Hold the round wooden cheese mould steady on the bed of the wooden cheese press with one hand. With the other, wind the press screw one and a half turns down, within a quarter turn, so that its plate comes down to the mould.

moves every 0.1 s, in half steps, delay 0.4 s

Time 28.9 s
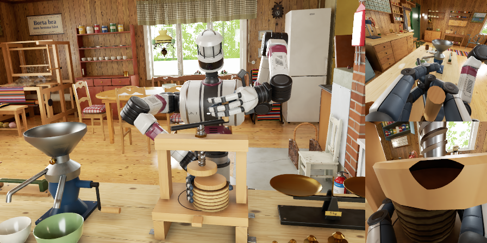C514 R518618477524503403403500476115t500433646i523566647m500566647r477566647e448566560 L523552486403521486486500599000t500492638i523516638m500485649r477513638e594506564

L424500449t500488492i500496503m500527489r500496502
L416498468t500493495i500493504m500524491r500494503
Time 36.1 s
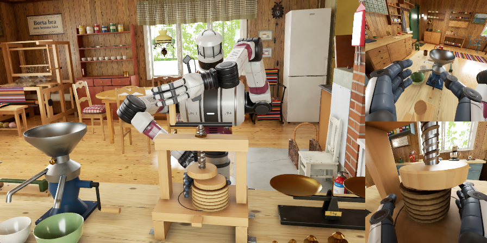C514 R516618487524504403403500476126t500425645i523573647m500573647r477573646e443564562 L480538488403521486486500599062t500541645i523463646m500461647r477463647e569509567

R481466578 L500466500
R486472557 L500476500
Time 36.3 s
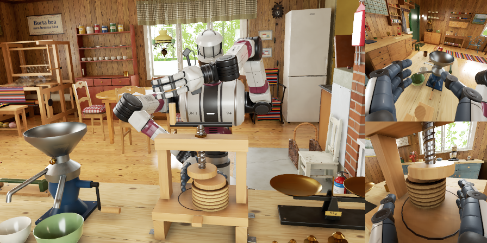C514 R513616497524504403403500476126t500425645i523574647m500574647r477574646e439563564 L480532488403521486486500599062t500541645i523462646m500461647r477462647e569509568

R493478535 L500484500
R495488518
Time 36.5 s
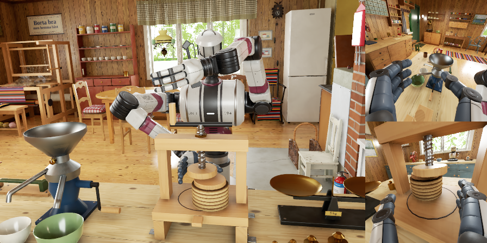C514 R511613507524504403403500476126t500424645i523574647m500574647r477574646e435561566 L480527488403521486486500599062t500541645i523462647m500461647r477462647e569508569

R499496506
hold
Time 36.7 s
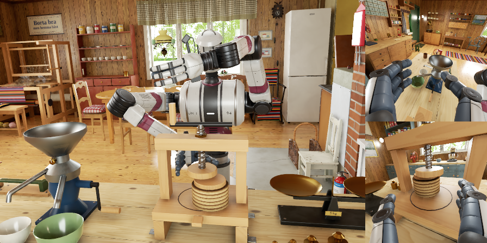C514 R509610516524504403403500476126t500424645i523574647m500574647r477574646e432558569 L480523488403521486486500599061t500541645i523462647m500461647r477462647e569508569

L500498500
L500498500
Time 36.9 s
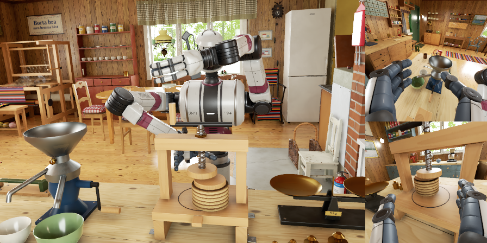C514 R508607520524504403403500476126t500424645i523574647m500574647r477574646e430557570 L480521488403521486486500599061t500540645i523462647m500461647r477462647e569508569

hold
hold
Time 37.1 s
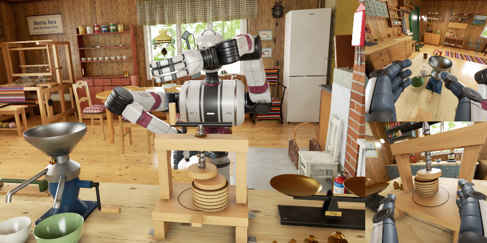C514 R507607521524504403403500476126t500424645i523574647m500574647r477574646e430557570 L480521488403521486486500599061t500540645i523462647m500461647r477462647e569508569

hold
hold
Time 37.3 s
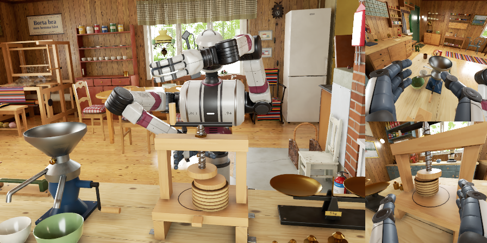C514 R507607521524504403403500476126t500424645i523574647m500574647r477574646e430557570 L480521488403521486486500599061t500540645i523462647m500461647r477462647e569508569

hold
hold
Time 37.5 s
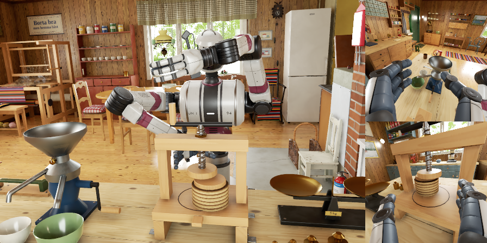C514 R507607521524504403403500476126t500424645i523574647m500574647r477574646e430557570 L480521488403521486486500599061t500540645i523462647m500461647r477462647e569508569

hold
hold
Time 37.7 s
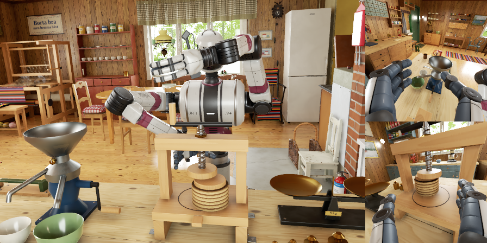C514 R507607520524504403403500476126t500424645i523574647m500574647r477574646e430557570 L480521488403521486486500599061t500540645i523462647m500461647r477462647e569508569

hold
hold
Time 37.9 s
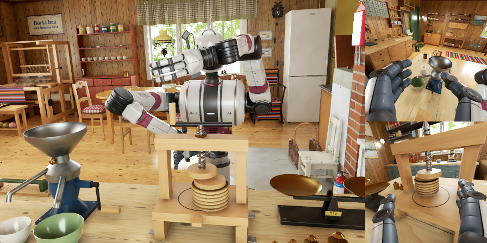C514 R507607521524504403403500476126t500424645i523574647m500574647r477574646e430557570 L480521488403521486486500599061t500540645i523462647m500461647r477462647e569508569

hold
hold
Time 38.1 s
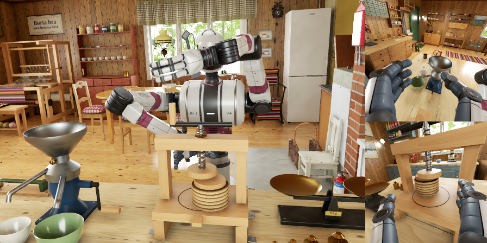C514 R507607520524504403403500476126t500424645i523574647m500574647r477574646e430557570 L480521488403521486486500599061t500540645i523462647m500461647r477462647e569508569

done
